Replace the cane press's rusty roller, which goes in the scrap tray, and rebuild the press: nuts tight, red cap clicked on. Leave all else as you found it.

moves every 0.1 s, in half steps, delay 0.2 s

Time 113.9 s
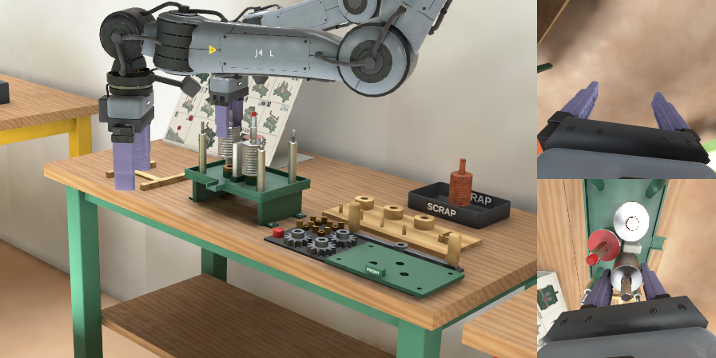C517 R481626744500600500455500411049e550543693 L452601575500600500492500400094e538548549

hold
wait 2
R501494504
R505498502
R505510502
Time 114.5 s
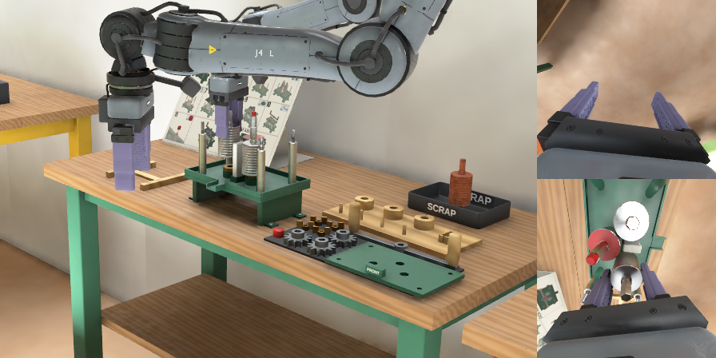C517 R480626744500600500455500411049e549543694 L451601575500600500492500400094e538548549

R501520502
R497520503
R495514504
R497504503
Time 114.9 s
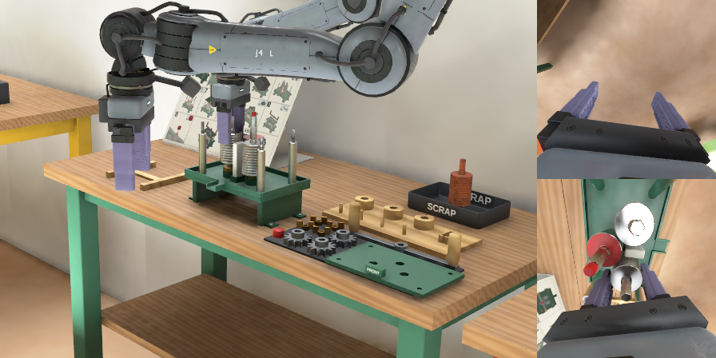C517 R482630744500600500455500411049e549542694 L452601575500600500492500400094e538548549

hold
hold
R498500501500500500515
hold
hold
